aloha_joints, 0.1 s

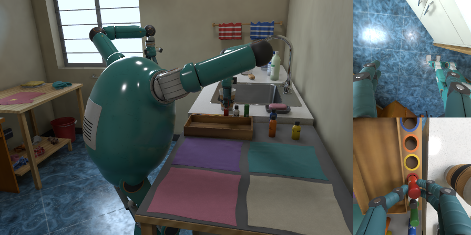R joints 116 59 -88 112 106 -80 32, 428 -106 105, -1 0 -100, 73 69 0, 15, tips 0 -15 146, 12 17 147, -12 18 147. L joints 64 126 -40 115 -59 89 -73, 319 455 206, 0 0 -100, 0 -100 0, 126, tips 0 75 145, 12 -74 147, -12 -74 147. Torso joints 451. Base. Camera -469 -1082 524, 49 80 -35, 84 -54 -4
[1.112, 2.202, -0.695, 2.010, -1.022, 1.547, -1.268, 1.00, 0.000, 0.075, 0.145, 0.012, -0.074, 0.147, -0.012, -0.074, 0.147, 2.029, 1.028, -1.529, 1.949, 1.846, -1.393, 0.552, 0.12, 0.000, -0.015, 0.146, 0.012, 0.017, 0.147, -0.012, 0.018, 0.147, 0.451, 0.000, 0.000, 0.000]

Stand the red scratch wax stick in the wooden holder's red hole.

[1.112, 2.202, -0.696, 2.010, -1.022, 1.547, -1.268, 1.00, 0.000, 0.075, 0.145, 0.012, -0.074, 0.147, -0.012, -0.074, 0.147, 2.019, 1.025, -1.533, 1.952, 1.833, -1.383, 0.557, 0.00, 0.000, -0.007, 0.143, 0.012, 0.012, 0.145, -0.012, 0.011, 0.145, 0.451, 0.000, 0.000, 0.000]
